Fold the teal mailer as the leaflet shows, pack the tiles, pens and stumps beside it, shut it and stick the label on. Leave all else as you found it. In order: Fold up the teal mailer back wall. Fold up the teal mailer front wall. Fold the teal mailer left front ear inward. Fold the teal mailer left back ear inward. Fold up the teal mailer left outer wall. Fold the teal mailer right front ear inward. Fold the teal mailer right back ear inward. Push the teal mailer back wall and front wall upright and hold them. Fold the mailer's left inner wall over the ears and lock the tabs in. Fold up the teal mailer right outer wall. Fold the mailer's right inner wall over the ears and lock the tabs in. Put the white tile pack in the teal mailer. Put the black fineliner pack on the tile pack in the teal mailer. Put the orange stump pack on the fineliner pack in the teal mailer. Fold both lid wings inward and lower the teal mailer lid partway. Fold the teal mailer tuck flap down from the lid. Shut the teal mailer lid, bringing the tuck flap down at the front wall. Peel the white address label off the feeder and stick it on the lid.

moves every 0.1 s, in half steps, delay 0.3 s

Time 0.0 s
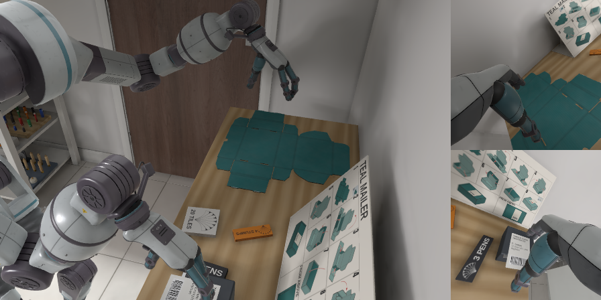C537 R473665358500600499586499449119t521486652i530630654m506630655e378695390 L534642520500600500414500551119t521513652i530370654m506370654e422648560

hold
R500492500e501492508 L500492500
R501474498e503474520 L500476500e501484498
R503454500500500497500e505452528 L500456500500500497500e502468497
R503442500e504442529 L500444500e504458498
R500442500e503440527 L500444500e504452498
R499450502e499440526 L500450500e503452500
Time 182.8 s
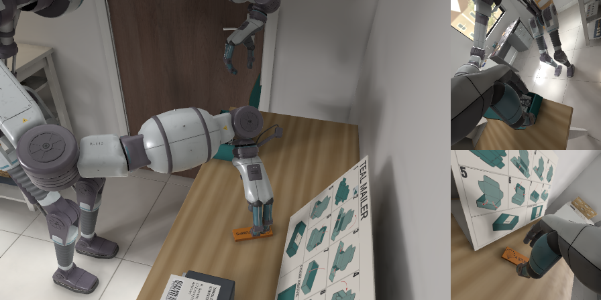C537 R518681412500600500518500402055t522520653i530595654m506596654e405623401 L512644567510599486584500554056t521480653i530404655m506403655e448564652

R501538502t500500501i500499500m500499500
R500524500t500501500i500499500
Rt501506500i500496500m500497500e499500498
Rt501512498i500492499m500495499
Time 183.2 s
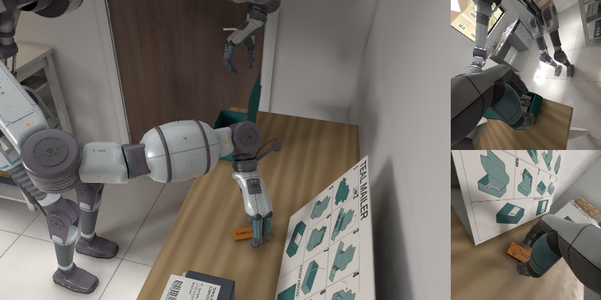C537 R518691411500600500518500402050t521523653i530593654m506594654e404627404 L512644567510599486584500554056t521480653i530404655m506403655e448564652

Rt501514498i500491499m500495499
Rt501514498i500491499m500495499
R500514500t501510498i500493499m500496499
Rt501508499i500493499m500496500
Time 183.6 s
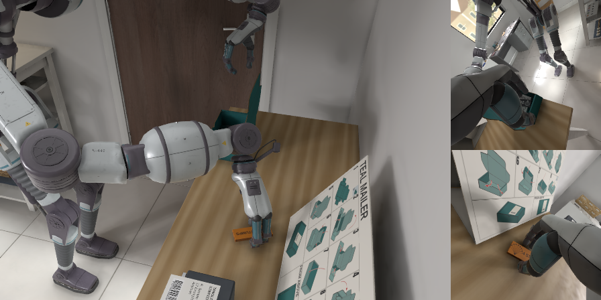C537 R518691411501600500518500402042t521527653i530589654m506590654e404626403 L512644568510598486584500554056t521480653i530404655m506403655e448564652

Ri500492499
Rt501508499m500496500
R499512502t501508499i500491499
R499504502
R499494502t501509498i500490498m500495499
R501472502
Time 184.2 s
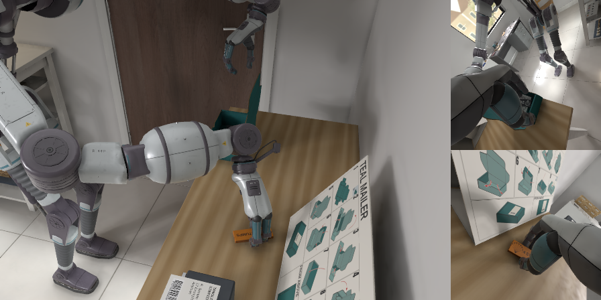C537 R518691411501600500518499402031t522534652i530586654m506586654e404626403 L512644568510598486584500554056t521480653i530404655m506403655e448564652

R501446502500498500500t501511497m500495499
R497430509
R489434524500494500500e499476484
R478450551500490500500e495484485
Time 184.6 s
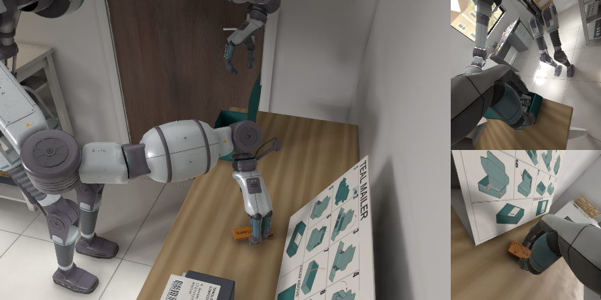C537 R519686411500600500519500402030t522534652i530584654m506584654e404625402 L512644567510599486584500554056t521480653i530404655m506403655e448564652

R470466574501484502500
R462482595501480502500t500503500i500497500m500497500
R458486603501478502500t499490503i500506502m500501501
R456488608501476502500t498493503i500503502m500498501e497510505
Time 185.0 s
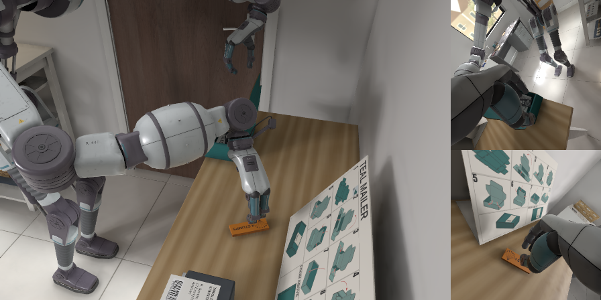C537 R515675418501600499524499403015t523544650i530577652m506581653e404621399 L512643567510598486584500554056t521480653i530404655m506403655e448564652

R457490605501478502500t499496503i500501502m500497501e502506508
R473494569501486502500t500502501
Rt500504500i500496500m500495500
Rt500505500i500495500m500495500
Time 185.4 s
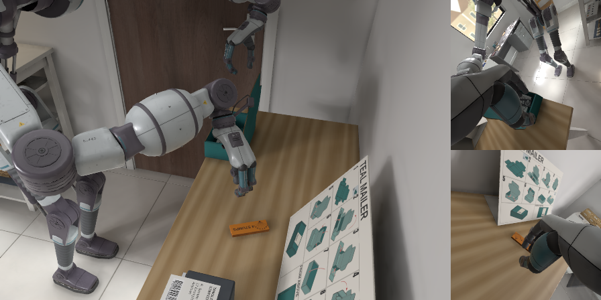C537 R507672440501600499539499408022t522538652i530580654m506579654e402624400 L512643567510598486584500554056t521480653i530404655m506403655e448564652

Rt500504500i500495500m500495500
R500500500502500499500t500504500i500495500m500495500
Rt500504500i500494500m500495500
Rt500504500i500494500m500495500
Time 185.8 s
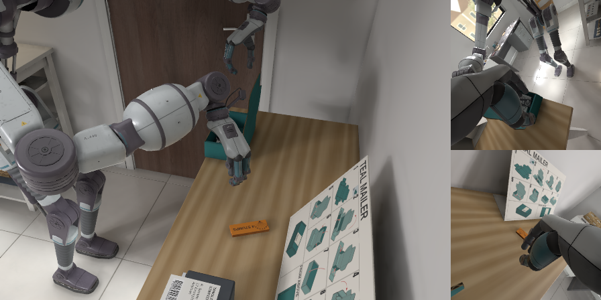C537 R505672445500600499543499410012t522542653i530575655m506573654e403624401 L512644567510599486584500554056t521480653i530404655m506403655e448564652

R500500500t500499500i500499500m500501500
R501502496t500495500i500506500m500507500
R503504491500502500500t499491500i500511500m500511500
R505508484500504500500t500489500i500512500m500512500
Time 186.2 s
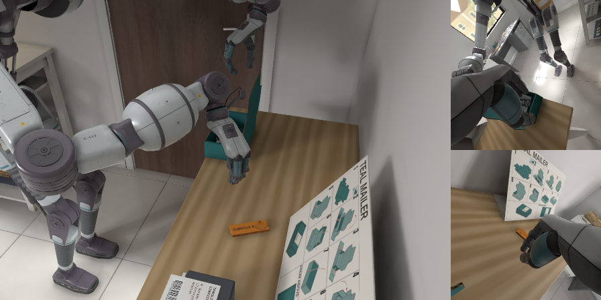C537 R505672446501600500543500410001t522546653i530568655m506568654e403624400 L512643567510598486584500554056t521480653i530404655m506403655e448564652

R510510478500506500500t500488500i500512500m500512500
R512514471500506500500t500488500i500511500m500511500
R513516469500506500500t500489500i500511500m500511500
R511516467500508500500t500492500i500508500m500508500
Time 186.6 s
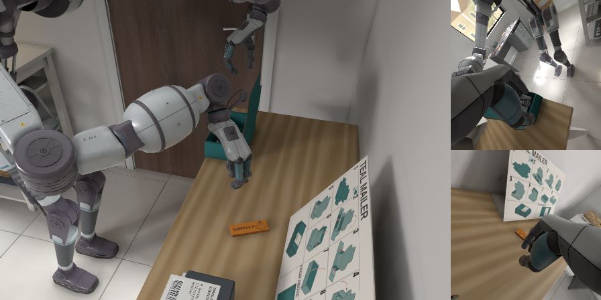C537 R506673443500600500540500408027t522535653i530581655m506582654e402624400 L512643567510598486584500554056t521480653i530404655m506403655e448564652

R511514467500508500500
R511514467500508500500
R513514467500508500500
R513514469499508498500e501496498
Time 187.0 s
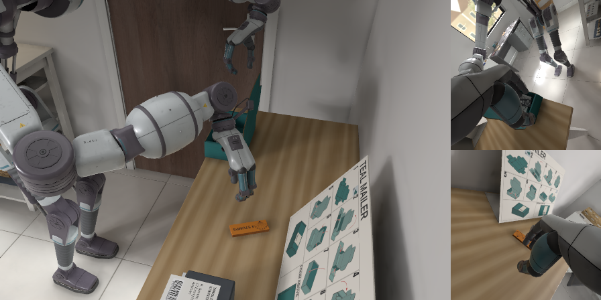C537 R508676436500600500536500407049t521524653i530593655m506593654e402625400 L512644567510599486584500554056t521480653i530404655m506403655e448564652

R513514469499506498500
R511514467500506500500
R511514467500508500500
R511516467500508500500
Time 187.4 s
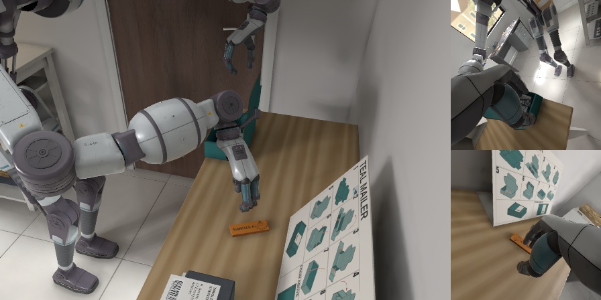C537 R511679430500600500531500405050t521523653i530593655m506593654e402625400 L512644567510599486584500554056t521480653i530404655m506403655e448564652

R513516469500508500500
R513516469498506501500
R511514469498506499500
R510518472499506498500
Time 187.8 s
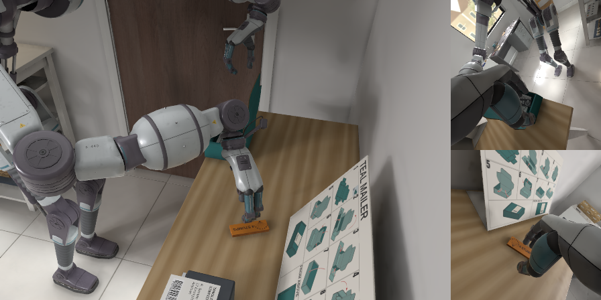C537 R513682422500600501525501403050t521523653i530593655m506593654e402625401 L512644567510598486584500554056t521480653i530404655m506403655e448564652

R508524477500506500500
R506530486500504500500
R502534493e500506506
R501530498e499504502
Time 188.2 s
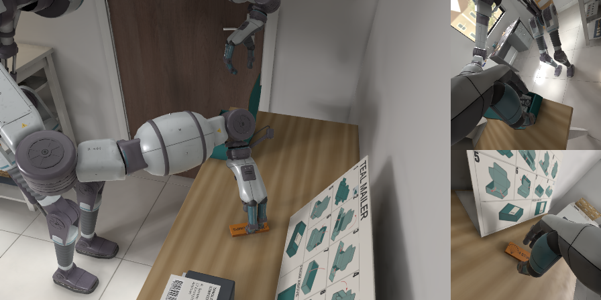C537 R515686417500600500521500402050t521523653i530593655m506593654e403626402 L512644567510599486584500554056t521480653i530404655m506403655e448564652

R500522500
R498514501
Rt500504500i500498500m500498500
Rt500506500i500495500m500495500
